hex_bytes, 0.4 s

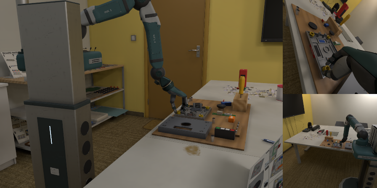R 194 369 1209, 1 100 -2, 99 -1 11, 15, tips 14 30 124, 21 60 125, 4 59 126. Base. Camera 416, 0 22 97, 100 1 0

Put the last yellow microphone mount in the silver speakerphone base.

8017FF81D800800800FFE7FF7D380C80882480B7FB818808800800800
